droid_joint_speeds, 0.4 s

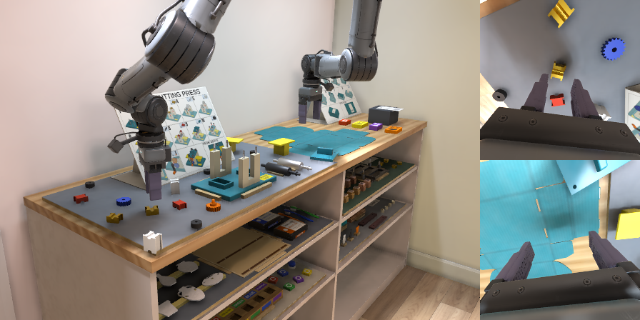R joints 1 0 42 90 -16 -91 -25, 349 -489 962, 0 0 -100, 0 100 0, 94. L joints -3 41 -24 92 -63 -50 -30, 314 324 909, 1 -1 -100, 87 -48 1, 40. Torso joints 774. Base. Camera -498 977 1307, 60 -74 -30, -77 -63 0

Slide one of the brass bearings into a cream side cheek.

[0.00, 0.00, 0.00, 0.00, 0.00, 0.00, 0.00, 0.00, 0.03, 0.03, -0.07, -0.12, 0.10, 0.07, -0.24, 0.57, 0.000, 0.000, 0.000, 0.000]
